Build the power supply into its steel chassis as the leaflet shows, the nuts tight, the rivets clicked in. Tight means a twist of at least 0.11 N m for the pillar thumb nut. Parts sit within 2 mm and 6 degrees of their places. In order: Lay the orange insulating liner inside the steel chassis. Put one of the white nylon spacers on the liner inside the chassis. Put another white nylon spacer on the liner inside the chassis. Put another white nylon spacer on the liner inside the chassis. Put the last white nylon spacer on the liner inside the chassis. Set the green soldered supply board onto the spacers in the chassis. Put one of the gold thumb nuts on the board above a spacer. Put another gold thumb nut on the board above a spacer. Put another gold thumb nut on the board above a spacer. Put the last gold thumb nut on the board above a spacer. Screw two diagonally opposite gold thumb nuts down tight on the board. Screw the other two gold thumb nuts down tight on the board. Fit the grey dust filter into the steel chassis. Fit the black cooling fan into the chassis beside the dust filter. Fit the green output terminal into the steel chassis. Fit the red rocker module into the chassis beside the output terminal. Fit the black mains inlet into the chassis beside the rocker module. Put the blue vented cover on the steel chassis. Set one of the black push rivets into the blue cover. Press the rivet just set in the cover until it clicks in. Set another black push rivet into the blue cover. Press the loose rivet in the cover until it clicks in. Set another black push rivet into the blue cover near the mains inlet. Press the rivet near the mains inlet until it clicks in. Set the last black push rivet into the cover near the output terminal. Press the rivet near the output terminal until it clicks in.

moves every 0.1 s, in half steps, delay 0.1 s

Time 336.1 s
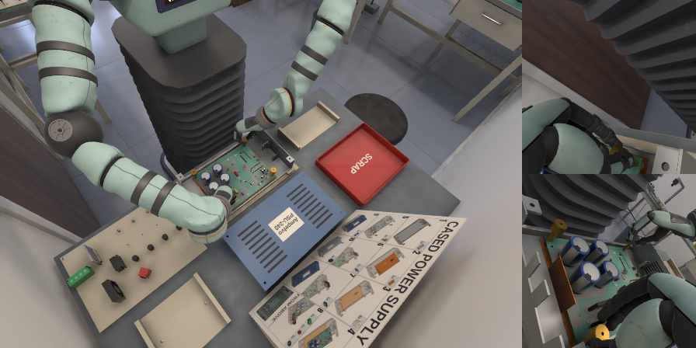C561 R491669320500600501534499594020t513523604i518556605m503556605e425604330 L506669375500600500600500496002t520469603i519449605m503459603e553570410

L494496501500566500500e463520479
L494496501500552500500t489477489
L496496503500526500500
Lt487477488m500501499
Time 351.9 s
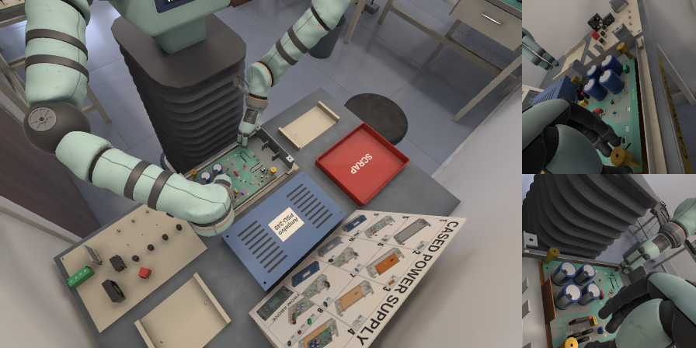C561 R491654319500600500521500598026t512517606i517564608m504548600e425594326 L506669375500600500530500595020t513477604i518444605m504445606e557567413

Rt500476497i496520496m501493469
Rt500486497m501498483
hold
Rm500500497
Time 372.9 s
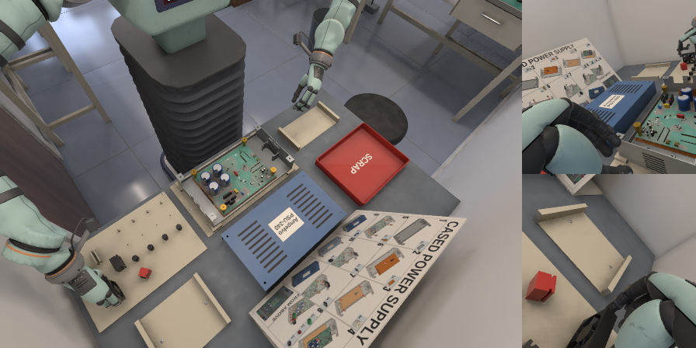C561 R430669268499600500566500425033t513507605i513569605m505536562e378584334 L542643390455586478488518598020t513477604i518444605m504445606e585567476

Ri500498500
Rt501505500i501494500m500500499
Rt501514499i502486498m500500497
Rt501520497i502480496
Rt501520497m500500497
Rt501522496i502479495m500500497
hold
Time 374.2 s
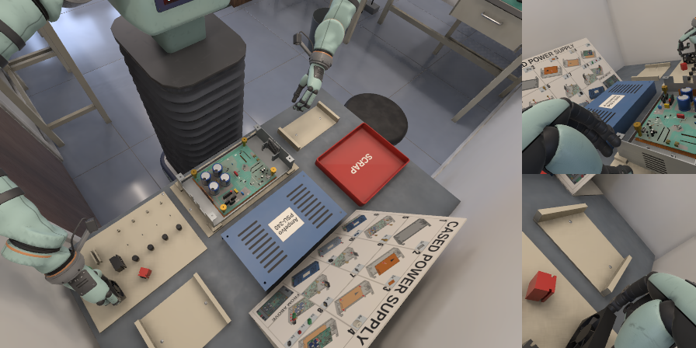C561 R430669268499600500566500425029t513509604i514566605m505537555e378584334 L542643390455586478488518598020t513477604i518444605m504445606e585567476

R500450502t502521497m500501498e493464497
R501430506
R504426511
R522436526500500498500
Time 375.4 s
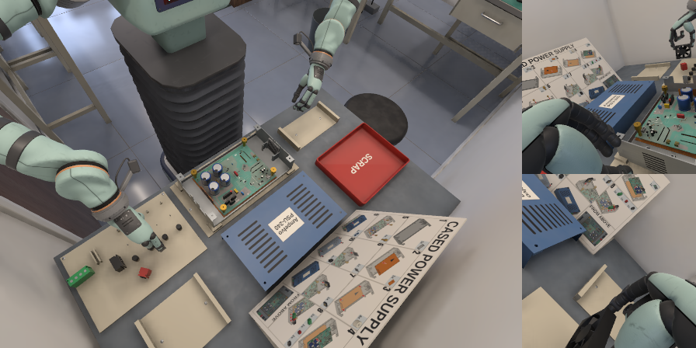C561 R456650295505600501566497425030t513509604i514565605m505538553e375575335 L542643390455586478488518598020t513477604i518444605m504445606e585567476

R572496581503502495500
R572496581501500496500
R571498579501500496500
R571498579503500495500e557554488
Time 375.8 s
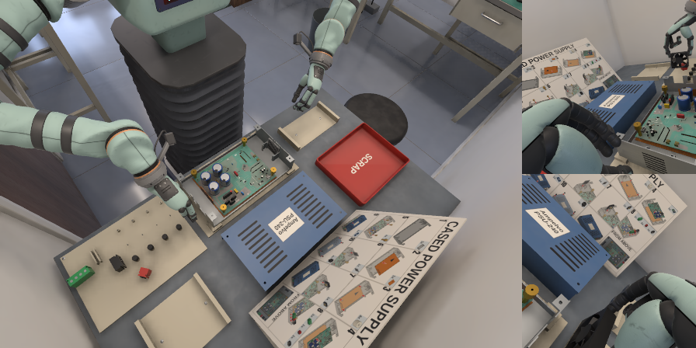C561 R472650313508600502565496424030t513509604i514565605m505538553e382585332 L542643390455586478488518598020t513477604i518444605m504445606e585567476

R572496581501500496500e565554491
R572496581501500496500e573558496
R571498579501500496500e578560501
R569498580501500496500e581558508
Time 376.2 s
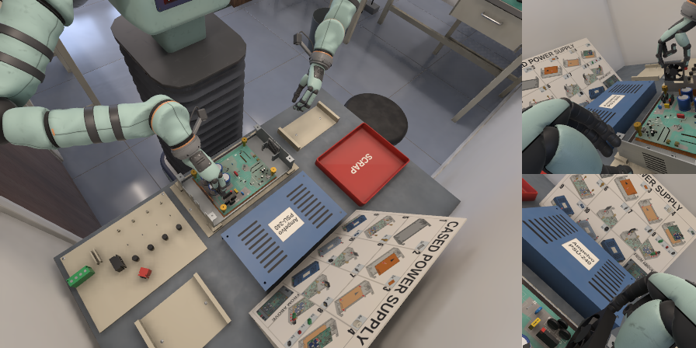C561 R489650330511599503564495424030t513509604i514565605m505538553e396598330 L542643390455586478488518598020t513477604i518444605m504445606e585567476

R569498580501500494500e585556516
R571498579e590552521
R571498579501500496500t503522497i501479495e591548528
R570496582501500496500e591542535
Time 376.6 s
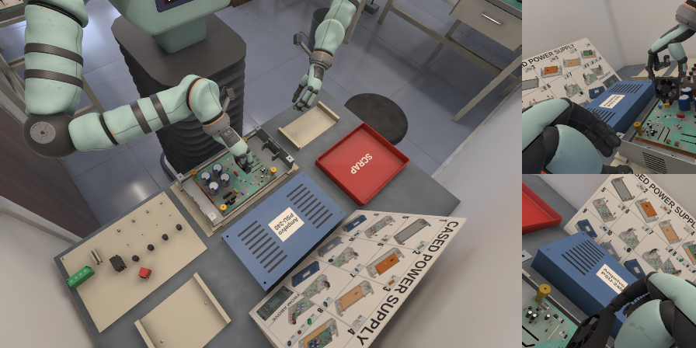C561 R505650347514599503564493423030t513509604i514565605m505538553e415611333 L542643390454586478488518598020t513477604i518444605m504445606e585567476

R569496580501500496500e590538541
R561504571501500494500e576530542
R548518556e555522538
R530532537e532516526
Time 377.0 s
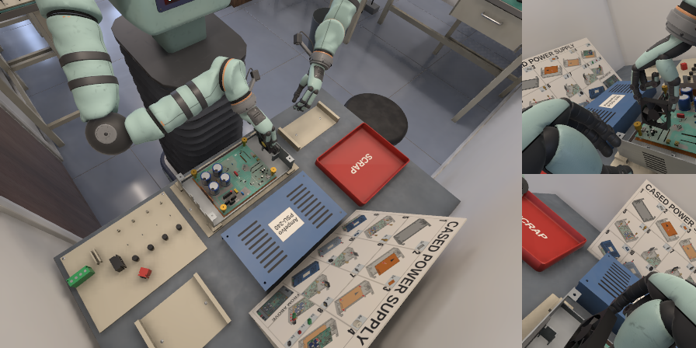C561 R521651364518598504563492423030t515509605i512565605m505538553e434619342 L542643390454586478488518598020t513477604i518444605m504445606e585567476

R509540516t500522496e509510513
R498532502
R496516499
hold
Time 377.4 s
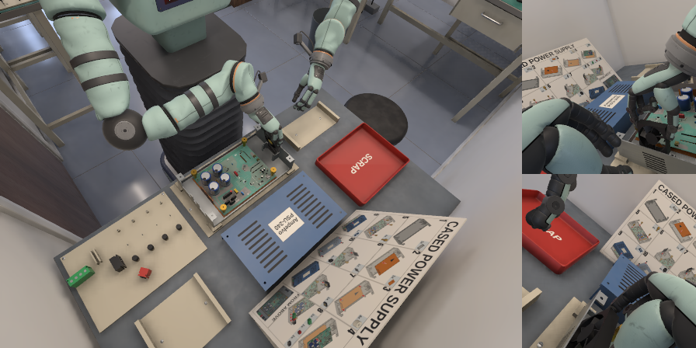C561 R525657369519598504563491423030t514509604i512566605m505538553e438622346 L542642390454586478488518598020t513477604i518444605m504445606e585567476

R498506500
hold
R498508502496500501500
R499512504487502505500
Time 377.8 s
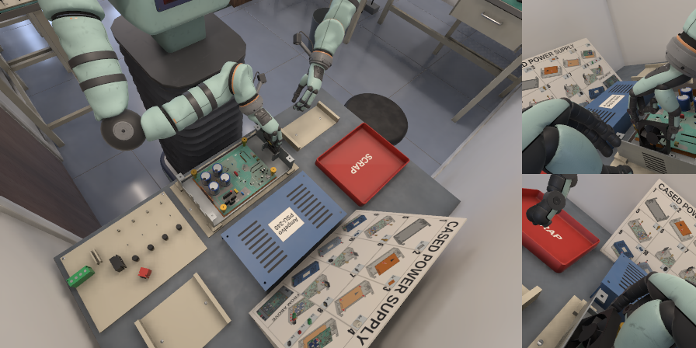C561 R525658369519598504563491423030t513509604i512566605m505538553e438622346 L542643390455586478488518598020t513477604i518444605m504445606e585567476

R501516504481504508500
R501520506480504510500
R503518505483502507500t502521497
hold
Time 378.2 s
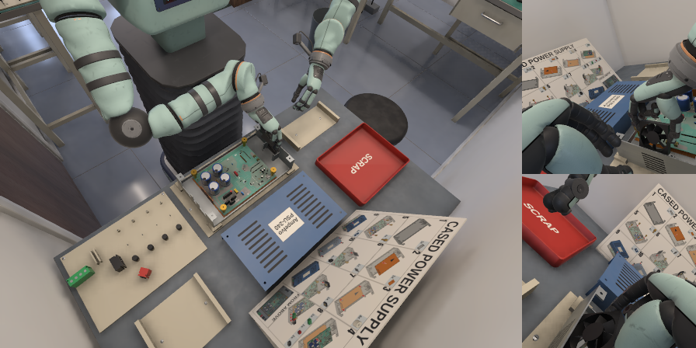C561 R525660369513599490562484423030t510509604i511566605m505538553e442624351 L542643390455586478488518598020t513477604i518444605m504445606e585567476

hold
R498496500
R498486500t506521498
R498480500
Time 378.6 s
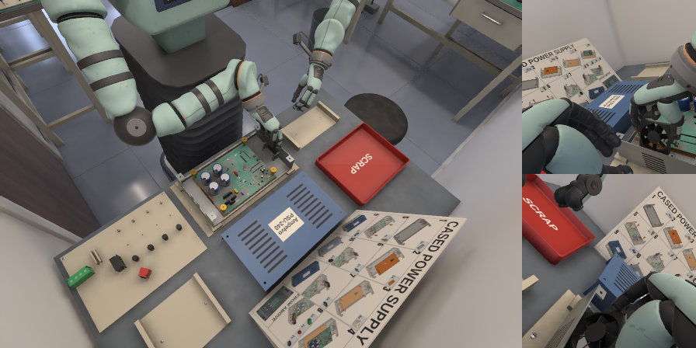C561 R525659369512599489563484424030t511509604i512566605m505538553e442625351 L542643390455586478488518598020t513477604i518444605m504445606e585567476

R496478499e503494495
R494484499
hold
hold
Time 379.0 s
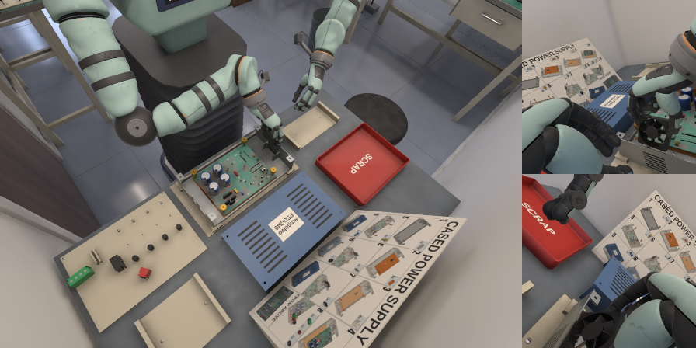C561 R525656369512599488563483424030t514509605i512566605m505538553e442624350 L542643391454586478488518598020t513477604i518444605m504445606e585567476

hold
Rt500521496
hold
hold
R496496499
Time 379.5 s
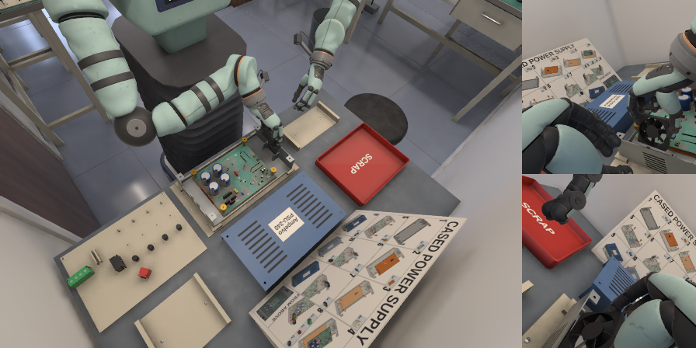C561 R525656369512599488562483424030t514509605i512566605m505538553e442624350 L542643390454586478488518598020t513477604i518444605m504445606e585567476

hold
hold
hold
R498484482497500505500
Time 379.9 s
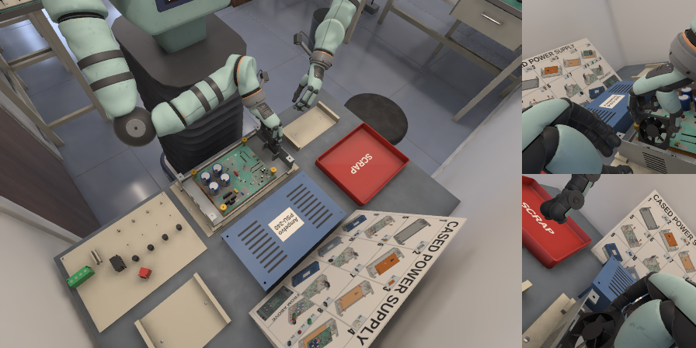C561 R524656369512599488562483424030t514509604i512566605m505538553e442624350 L542643390454586478488518598020t513477604i518444605m504445606e585567476

R502470461494502509500
R505478436491502514500
R507492415486500519500e511460465
R507496405484500524500e515452464
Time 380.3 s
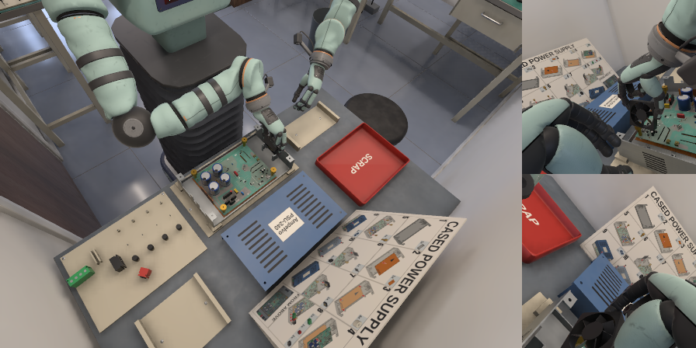C561 R525653355501598481564485425030t514509604i512566605m505538553e444618345 L542643390454586478488518598020t513477604i518444605m504445606e585567476

R509496402486502523500e516456470
R509496402486502521500e518458476
R507498405484502522500e520460480
R507496405484502522500e524460485
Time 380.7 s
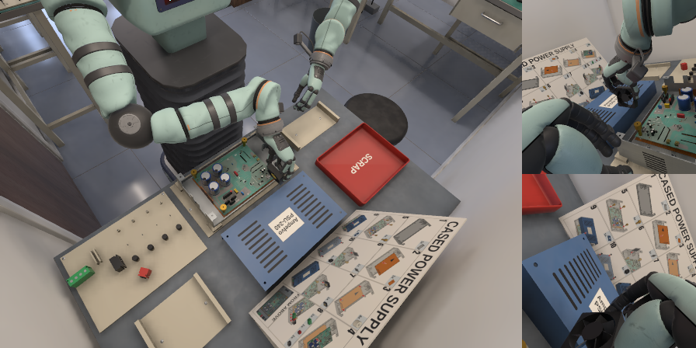C561 R527653335485595472565488425030t514509604i512566605m505538553e447611341 L542643390454586478488518598020t513477604i518444605m504445606e585567476

R506498409486500521500
R504506428489500516500
R503518453492500510500t499521497
R502526477495500505500
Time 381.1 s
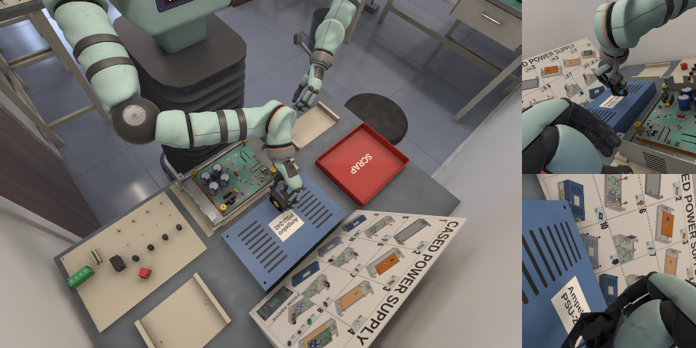C561 R528655316471588463566491426030t513509604i512566605m505538553e452604339 L542643390454586478488518598020t513477604i518444605m504445606e585567476

R499528494
R496516501
R496504503
hold
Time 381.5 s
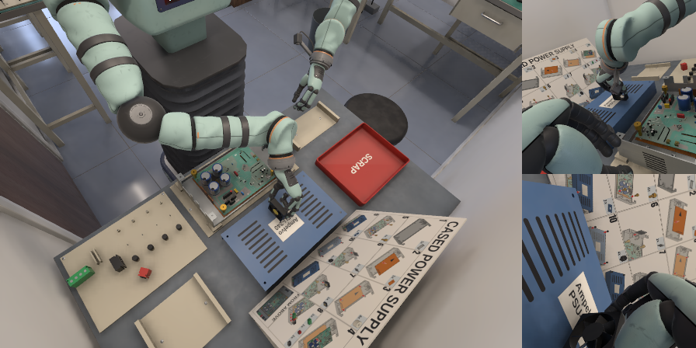C561 R528659315470588463566491426030t512509604i512566605m505538553e453605340 L542643390454586478488518598020t513477604i518444605m504445606e585567476

hold
R496500501502500498500
R496504499
R496506499501500496500
R496506499501500496500t502522497
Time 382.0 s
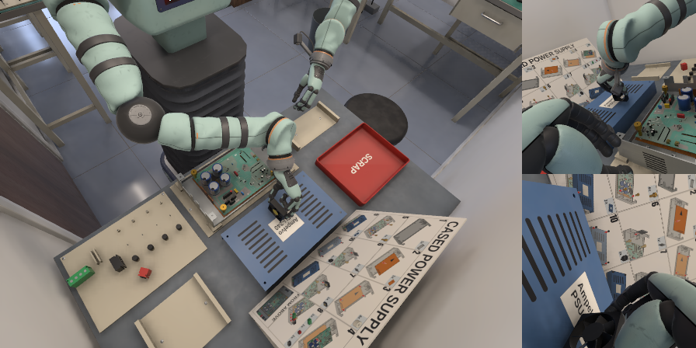C561 R528660315471588463566491426030t512509604i512566605m505538553e453605340 L542643390454586478488518598020t513477604i518444605m504445606e585567476

R496504499
R496504501
R496504501
hold
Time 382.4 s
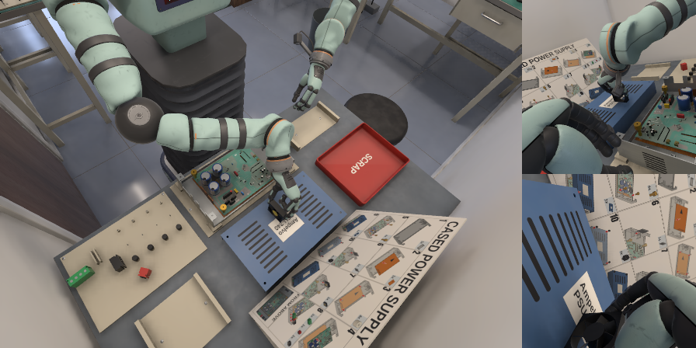C561 R528661315473589463566490426030t511509604i512566605m505538553e452606340 L542643391454586478488518598020t513477604i518444605m504445606e585567476

hold
hold
hold
hold
Rt504521497
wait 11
Rt505521497
hold
hold
hold
hold
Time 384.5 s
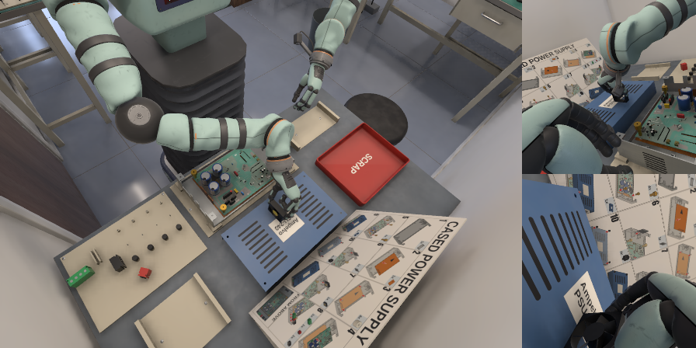C561 R528661315472589463566490426030t512509604i512566605m505538553e452606340 L542643391454586478488518598020t513477604i518444605m504445606e585567476

hold
hold
hold
hold
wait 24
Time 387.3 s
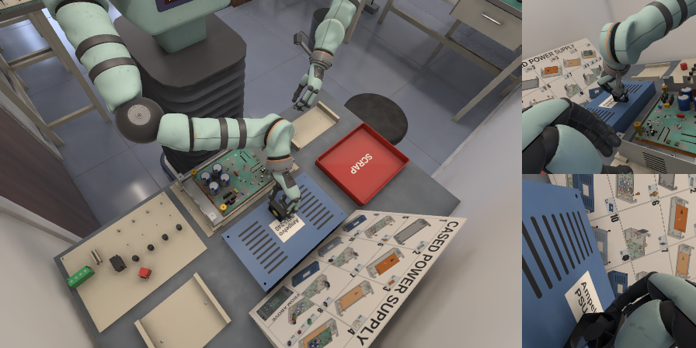C561 R528661315472589463566490426030t513509604i512566605m505538553e452606340 L542643391454586478488518598020t513477604i518444605m504445606e585567476

hold
hold
hold
hold
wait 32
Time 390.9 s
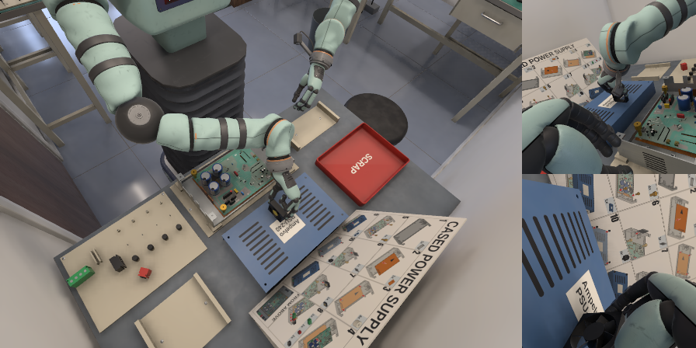C561 R528661315472589463566490426030t513509604i512566605m505538553e452606340 L542643391454586478488518598020t513477604i518444605m504445606e585567476

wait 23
Rt503521497i503479496
hold
hold
hold
Rt502515498i502485498
Rt501504500i501495500
Rt500499500i500501500
Rt500498500i500501500
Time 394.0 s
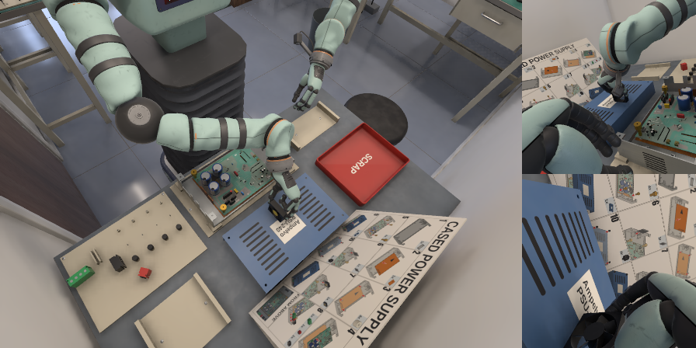C561 R528661315472589463566490426031t512509604i512567605m505538553e452606340 L542643391454586478488518598020t513477604i518444605m504445606e585567476

Rt500498500i500501500
Rt500498500i500502500
Rt500494500i500507500m500499502
Rt501492500i501510500m500500505
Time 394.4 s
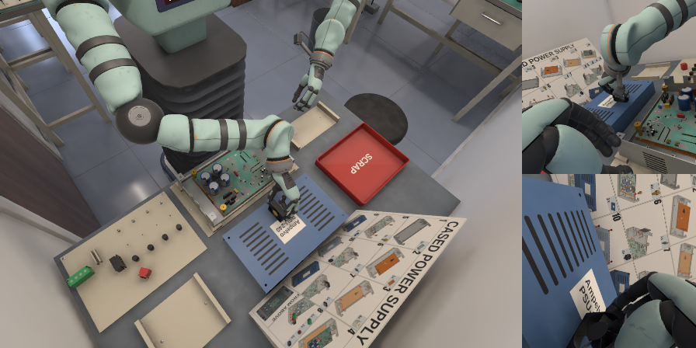C561 R528662315472589464566490426035t512506604i511569605m505538553e452606340 L542643390454586478488518598020t513477604i518444605m504445606e585567476

Rt501495500i501508500m500500505
R498498500i501504500m500500505
Rm500500505
Rm500499504
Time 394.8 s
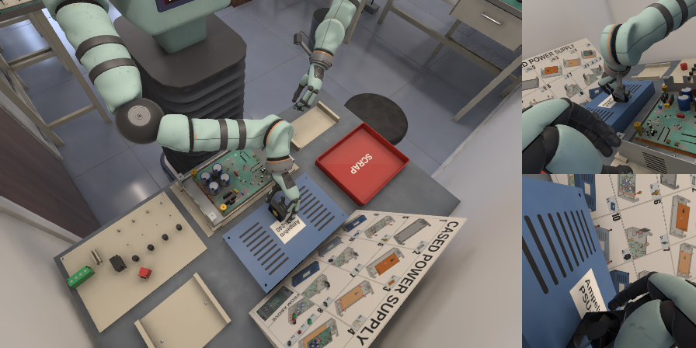C561 R528662315472589464566490426045t513500604i512578605m505537558e452606340 L542643390454586478488518598020t513477604i518444605m504445606e585567476

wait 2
Rm500500501
Rm500500501
R496496499504500497500
R495494497513500491500m500501502
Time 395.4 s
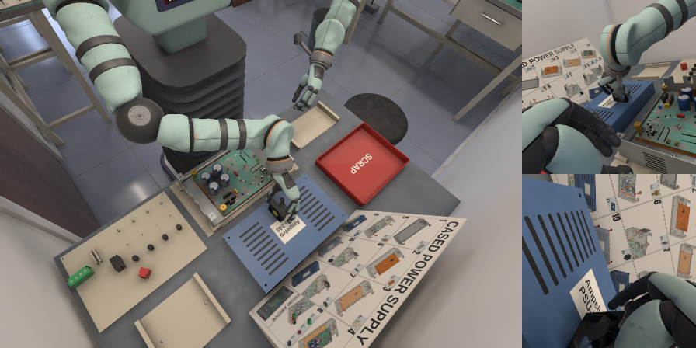C561 R528662315472589464566490426044t513500604i512578605m505536562e452606340 L542643390454586478488518598020t513477604i518444605m504445606e585567476

R493492495520500486500
R493490495525500481500m500500501e471488477
R493490495525500481500m500500499
R493490495525500483500
